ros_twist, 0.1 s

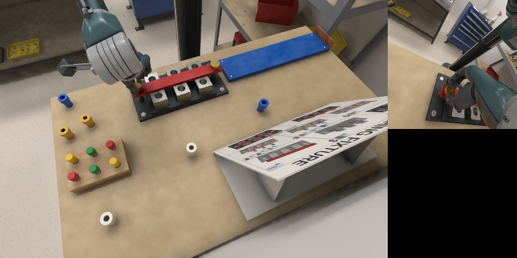R 513 -392 933, 0 0 -100, -97 24 0, 22, tips 15 29 124, 24 66 125, 6 66 125, -10 40 62, -21 40 56. Base. Camera 920 -376 1386, -43 17 -89, 37 93 0

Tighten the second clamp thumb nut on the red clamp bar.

twist: {linear: {x: 0.000, y: 0.000, z: 0.000}, angular: {x: 0.00, y: 0.00, z: -1.22}}
gripper: {position: 0.007}
thumb: {thumb_x: 0.000, thumb_y: 0.000, thumb_z: 0.000}
index: {index_x: 0.000, index_y: 0.000, index_z: 0.000}
middle: {middle_x: 0.000, middle_y: 0.000, middle_z: 0.000}
ring: {ring_x: 0.000, ring_y: 0.000, ring_z: -0.013}
little: {little_x: -0.004, little_y: -0.008, little_z: -0.010}
cmd_vel: {linear: {x: 0.000, y: 0.000}, angular: {z: 0.00}}
